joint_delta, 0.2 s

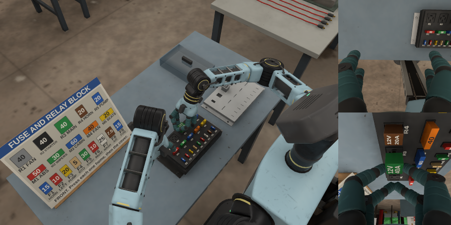R joints 71 35 -69 103 -92 78 65, 459 -14 97, 1 45 -89, -100 1 0, 21, tips 18 -19 130, 19 19 131, -19 5 127, -19 -6 127. L joints 121 57 -92 117 -63 103 -27, 379 203 254, 0 0 -100, 0 -100 0, 112, tips 19 66 131, 19 -66 131, -19 -66 131, -19 66 131. Torso joints 694. Base. Camera 96 441 1026, 39 -42 -82, -75 -66 -2

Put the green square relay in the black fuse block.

R494501496499495493497485t500522491i500466481m500481488r500519488 B500500500
